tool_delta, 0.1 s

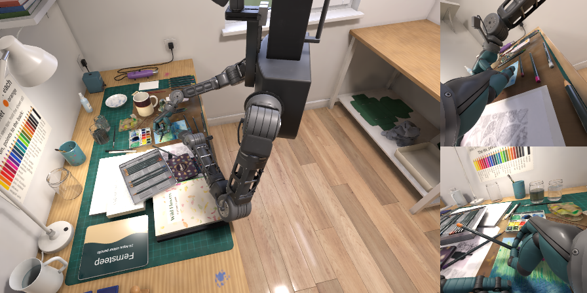R -348 914 909, 13 70 -70, -99 1 -17, 0, tips 17 36 106, 19 53 107, 6 45 62, -10 44 56. L -218 952 875, -14 97 21, 55 26 -80, 21, tips 55 -104 75, 23 -133 108, 4 -146 109, -15 -135 107. Base. Camera 1678, -3 75 67, 100 5 0

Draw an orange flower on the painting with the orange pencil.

R499493500500500500500t500514493i504483485m500499501r500500500 L501509510493500500485t500500500i500511508m500502502r500504503
